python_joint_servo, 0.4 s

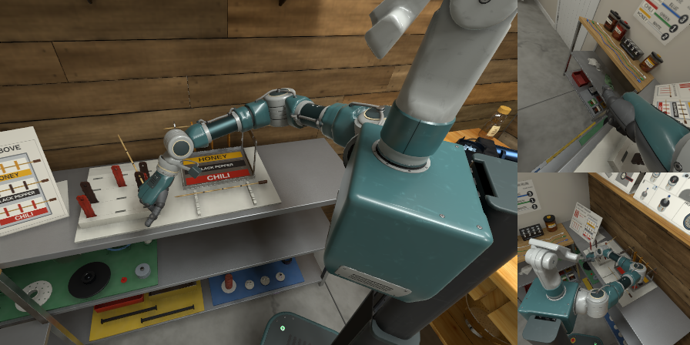R joints 70 37 -86 88 90 -47 -21, 559 -19 112, -6 2 -100, 41 91 -1, 0, tips 54 100 78, 23 47 56, 5 45 53, -12 42 47, -29 43 47. Torso joints 758. Base. Camera 146 370 760, 23 -71 -67, -93 -37 7
arm.servo_j([1.219, 0.649, -1.500, 1.528, 1.571, -0.827, -0.365])
arm.gripper.move(0.000)
arm.move_thumb(0.054, 0.100, 0.078)
arm.move_index(0.023, 0.047, 0.056)
arm.move_middle(0.005, 0.045, 0.053)
arm.move_ring(-0.012, 0.042, 0.047)
arm.move_little(-0.029, 0.043, 0.047)
torso.move(0.758)
base.move(0.000, 0.000, 0.000)

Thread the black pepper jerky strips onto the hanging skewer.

arm.servo_j([1.223, 0.652, -1.499, 1.538, 1.568, -0.830, -0.357])
arm.move_thumb(0.055, 0.100, 0.078)
arm.move_index(0.023, 0.048, 0.055)
arm.move_middle(0.005, 0.047, 0.053)
arm.move_ring(-0.013, 0.043, 0.047)
arm.move_little(-0.029, 0.044, 0.047)
